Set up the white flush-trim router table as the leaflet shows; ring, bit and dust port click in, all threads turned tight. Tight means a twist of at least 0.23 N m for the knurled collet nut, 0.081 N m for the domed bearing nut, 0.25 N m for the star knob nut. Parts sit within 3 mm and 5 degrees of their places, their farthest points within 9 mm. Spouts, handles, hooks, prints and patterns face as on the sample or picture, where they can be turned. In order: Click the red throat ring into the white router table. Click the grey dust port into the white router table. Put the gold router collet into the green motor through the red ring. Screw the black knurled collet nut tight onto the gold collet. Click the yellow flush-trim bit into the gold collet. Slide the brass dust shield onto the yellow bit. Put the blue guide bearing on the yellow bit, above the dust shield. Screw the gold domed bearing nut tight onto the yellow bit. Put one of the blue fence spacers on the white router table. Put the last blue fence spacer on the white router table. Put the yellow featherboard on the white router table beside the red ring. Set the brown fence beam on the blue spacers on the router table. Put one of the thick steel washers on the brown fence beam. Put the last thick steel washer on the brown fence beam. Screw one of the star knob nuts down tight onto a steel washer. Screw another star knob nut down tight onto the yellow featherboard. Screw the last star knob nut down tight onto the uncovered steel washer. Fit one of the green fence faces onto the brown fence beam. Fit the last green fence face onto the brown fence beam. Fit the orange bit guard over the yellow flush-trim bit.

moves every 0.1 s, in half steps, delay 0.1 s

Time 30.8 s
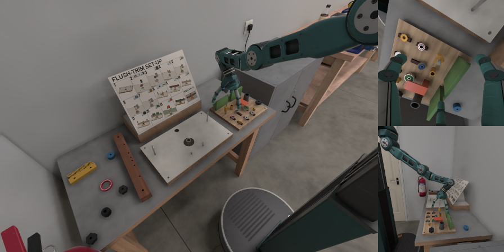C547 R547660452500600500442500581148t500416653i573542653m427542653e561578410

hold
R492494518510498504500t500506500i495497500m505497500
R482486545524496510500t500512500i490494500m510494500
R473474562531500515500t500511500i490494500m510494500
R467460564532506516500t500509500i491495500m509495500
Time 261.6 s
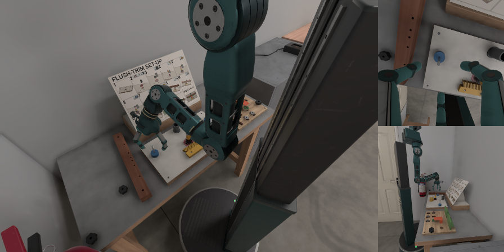C547 R445655370501600499591499542091t500446653i547527653m454527652e513611339

R411550478500486503500
R417548480500486503500
R426542482500488503500
R443532487500492503500
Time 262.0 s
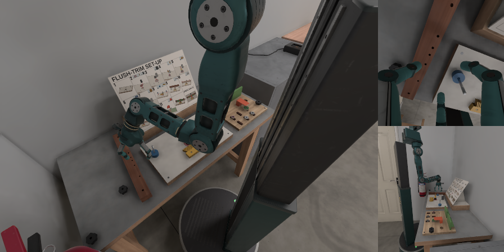C547 R428665365500600500586500551091t500446653i547527653m454527652e502610345

R462522492500494503500
R481512497
hold
R500500500500500500500
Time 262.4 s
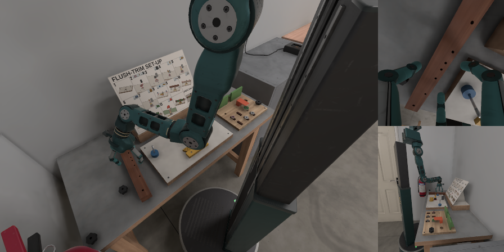C547 R423668364500600500585500553091t500446653i547527653m454527652e498609346

hold
R500502500
R500512500
R501522498
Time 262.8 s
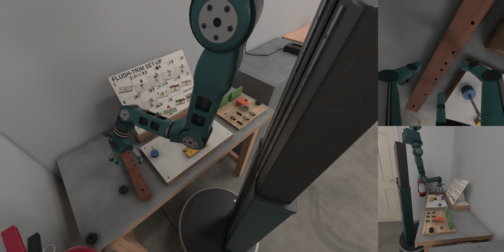C547 R423670364500600500585500553091t500446653i547527653m454527652e498609346

R501532498
R500534500
R500530500
R500522500
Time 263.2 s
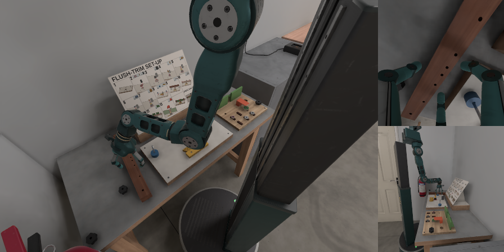C547 R423676364500600500585500553091t500446653i547527653m454527652e497609346

R500512500
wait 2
Rt500503500i498499500m502499500
Rt500508500i493496500m507496500
Rt500512500i490494500m510494500
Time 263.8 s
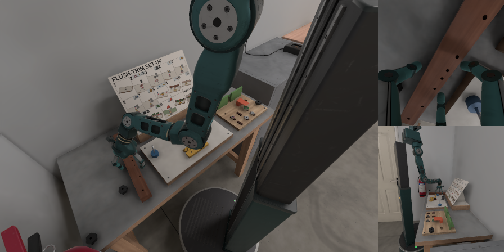C547 R423677364500600500585500553088t500448653i546526653m455526652e497609346

Rt500512500i490494500m510494500
Rt500511500i489494500m510494500
Rt500508498i490494497m510494498
Rt500519494i477487491m523487491
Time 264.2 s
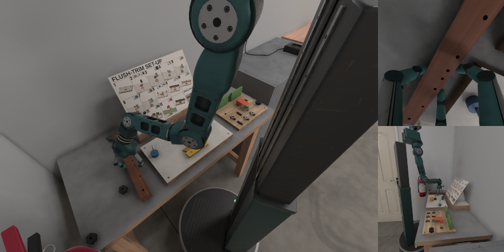C547 R423677364500600500585500553064t500460653i534520653m466520653e497609346

Rt500531487i464479480m537479480
Rt500535485i463479478m537478478
Rt500539483i462478477m538478477
Ri468481480m532481480
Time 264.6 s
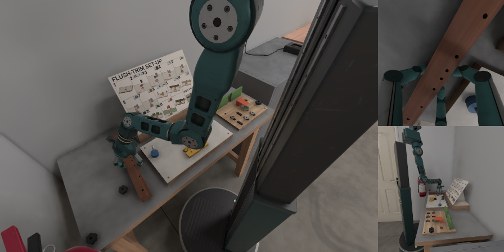C547 R423677364500600500585500553050t500457652i524514649m476514649e497609346

Ri471482482m529482482
Rt500543483i473483483m527483483
R500496500i474483483m526483483
R498482499i474482483m526482483
R498466493i475482483m525482483
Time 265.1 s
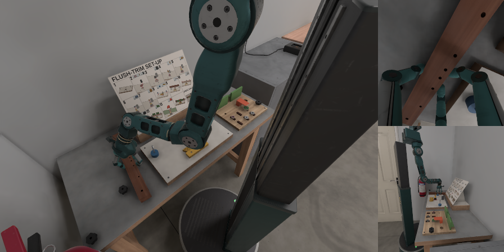C547 R423677364500600500585500553047t500456652i522512649m478512649e497609346

R505460475i475482483m525482483
R519462456i476482483m524481483
R535470430t500542483i477481484m523481484
R547474416500502500500i477481484m523481484
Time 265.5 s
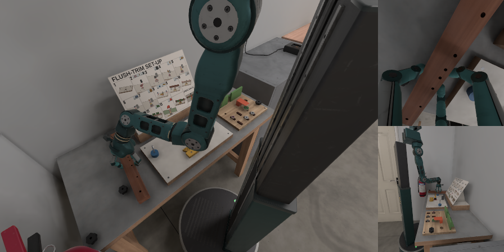C547 R425669358500600500585500553047t500456652i522512649m478512649e504610343

R550456425500506500500i478480484m523480484
R546430448500510500500t500542484i472484481m528484481
R537408481499516502500
R529398509499520502500
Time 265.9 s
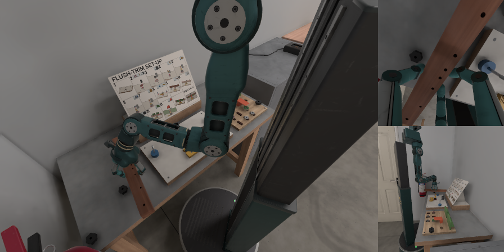C547 R435658344500600500587500549047t500456652i522512649m478512649e515611339

R527398527498524499500
R529412537498526499500
R534442544500530500500
R541472547501534498500
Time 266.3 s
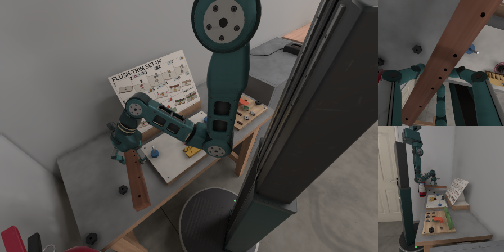C547 R441639349499600499595501532046t500455652i522512649m478512649e516611338

R544488550501538498500
R544492550502538501500
R543494552502538501500
R543498552500538500500
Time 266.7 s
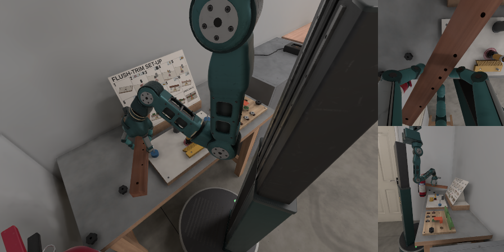C547 R450637360499600499600501506046t500455652i522512649m478512649e521610335

R544504550501538498500
R543508549503538500500
R543510549503536500500
R543510549502536501500
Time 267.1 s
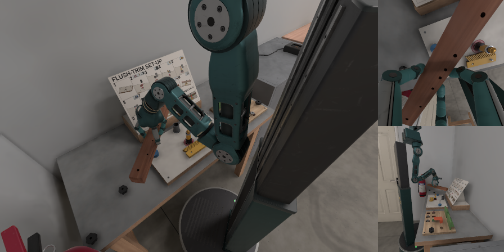C547 R461638372499600500597501475046t500455652i522512649m478512649e524609330

R544510547502536501500
R542510546503538500500
R542510546501538498500
R541510547500538500500
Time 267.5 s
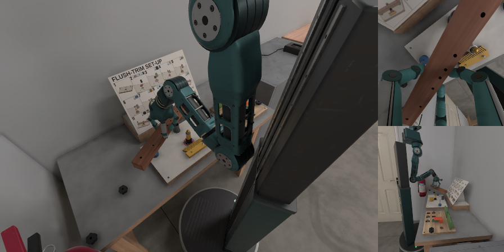C547 R469640380499600500588501452046t500455652i522512649m478512649e524609325

R544510550503538500500
R544512550503536500500
R539510543503534500500
R533510538503530500500
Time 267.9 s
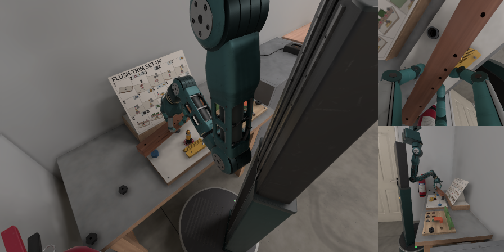C547 R478643391498600501572502430046t500455652i522512649m478512649e521609323

R522520524501520498500
R513528513
R505520504
hold
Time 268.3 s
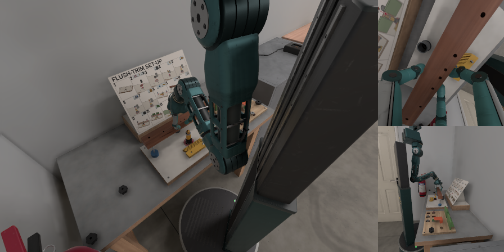C547 R482648395499600501563501422046t500455652i522512649m478512649e520609323

hold
hold
R500506500
R500514500
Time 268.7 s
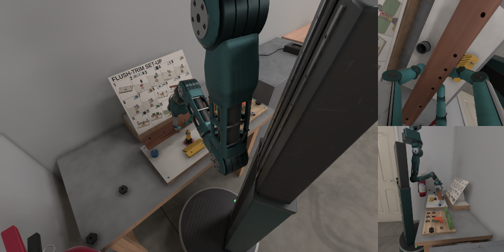C547 R482649395499600502563502422046t500455652i522512649m478512649e520609323

R500516497
R500512497
R500510500
R500508500
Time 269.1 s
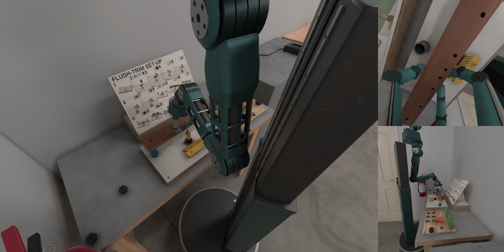C547 R482652395499600502563502422046t500455652i522512649m479512649e520608322

hold
R500504500
hold
hold
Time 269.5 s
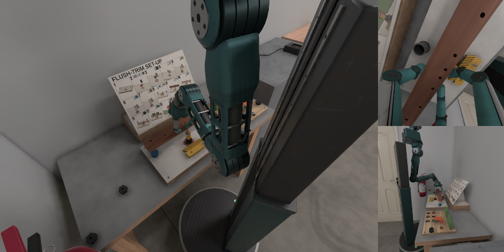C547 R482653395499600501563502422046t500455653i521512649m479512649e520608322

R501506498
R501518498
R500532500
R500538500
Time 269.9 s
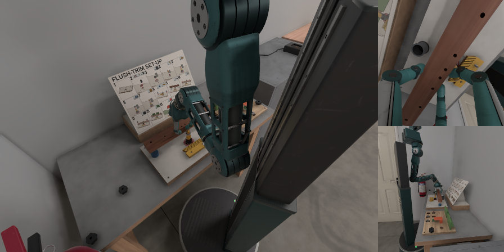C547 R482659395499600501563502422046t500455653i521512649m479512649e521608321

R498536499
R498532499
R500524500
R500518500
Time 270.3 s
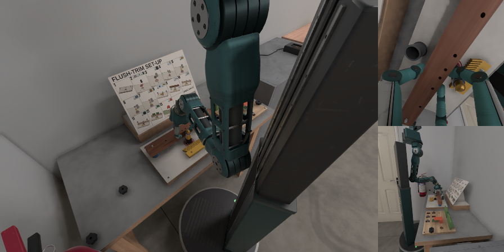C547 R482665395499600502563502422046t500455653i521512649m479512649e521608321

R500508500
hold
hold
R498502499500500500500t500533490i479487488m521488488
R498498499t500512498i492495497m508496497
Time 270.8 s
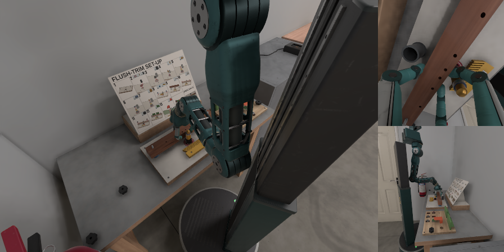C547 R482666395499600502563502422046t500455653i521512649m479512649e521608320

R501488498t500499500i501500500m499500500
R500478500t500499500i501501500
R500470500t500499500i502501500m498501500
R500468500t500499500m498501500
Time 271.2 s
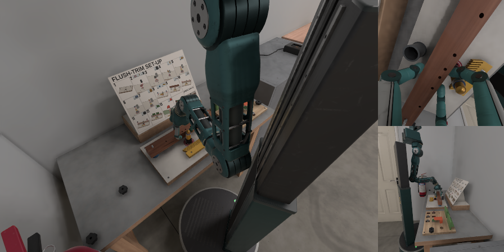C547 R482663395500600502563502422051t500452653i523513650m477513650e521608320

R501478498t500495499i506504500m493504500
Rt500492500i517510502m483510502
Rt500495499i518511502
Rt500499500i515509502m488507502
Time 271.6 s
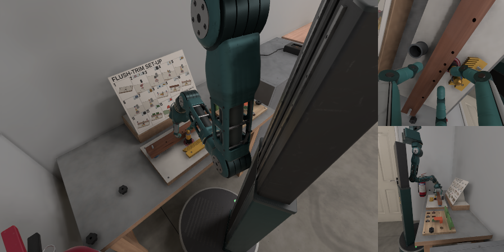C547 R482659395499600502563502422076t500446652i537521652m464521651e521608321

Rt500502500i505503501
Rt500497502i505503502m493504502
R500500500t500486503i514508503m484509503
Rt500475501i524514501m475514501
